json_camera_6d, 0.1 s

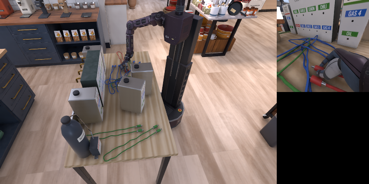R -138 -221 1559, 21 97 10, -94 23 -27, 4, tips 13 26 104, 14 47 105, 5 37 60, -8 34 53, -18 33 49. Base. Camera 1830, 0 -70 -71
{"arm": {"position": [-0.138, -0.221, 1.559], "rotation": [0.282, 0.033, -0.959, -0.936, 0.229, -0.268], "gripper": 0.004, "thumb": [0.013, 0.026, 0.104], "index": [0.014, 0.047, 0.105], "middle": [0.005, 0.037, 0.060], "ring": [-0.008, 0.034, 0.053], "little": [-0.018, 0.033, 0.049]}, "base": [0.000, 0.000, 0.000]}

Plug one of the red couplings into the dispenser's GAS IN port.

{"arm": {"position": [-0.138, -0.222, 1.558], "rotation": [0.282, 0.033, -0.959, -0.936, 0.229, -0.268], "gripper": 0.000, "thumb": [0.015, 0.045, 0.097], "index": [0.017, 0.031, 0.098], "middle": [0.005, 0.037, 0.057], "ring": [-0.008, 0.034, 0.051], "little": [-0.017, 0.033, 0.047]}, "base": [0.000, 0.000, 0.000]}
